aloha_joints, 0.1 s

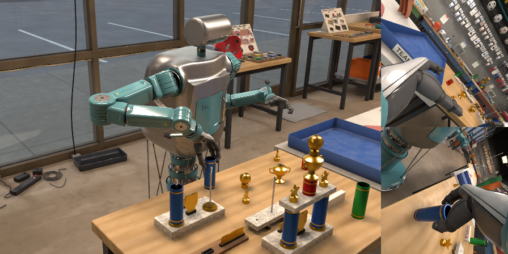R joints 127 99 -124 133 108 -54 -72, 362 -300 102, 33 1 -95, -2 100 0, 53, tips 15 13 125, 21 81 126, 4 81 125. L joints -24 16 49 123 118 -69 25, 323 328 150, 25 -97 3, -96 -24 14, 96, tips 15 12 123, 21 -106 124, 4 -106 125. Torso joints 239. Base. Camera 1145 -1441 781, -57 74 -36, 79 61 1
[-0.427, 0.281, 0.856, 2.145, 2.056, -1.206, 0.429, 1.00, 0.015, 0.012, 0.123, 0.021, -0.106, 0.124, 0.004, -0.106, 0.125, 2.220, 1.730, -2.171, 2.319, 1.877, -0.935, -1.252, 0.55, 0.015, 0.013, 0.125, 0.021, 0.081, 0.126, 0.004, 0.081, 0.125, 0.239, 0.000, 0.000, 0.000]

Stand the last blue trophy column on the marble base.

[-0.427, 0.281, 0.857, 2.146, 2.056, -1.206, 0.429, 1.00, 0.015, 0.012, 0.123, 0.021, -0.106, 0.124, 0.004, -0.106, 0.125, 2.221, 1.730, -2.171, 2.319, 1.877, -0.936, -1.252, 0.44, 0.015, 0.018, 0.125, 0.021, 0.075, 0.126, 0.004, 0.076, 0.125, 0.239, 0.000, 0.000, 0.000]
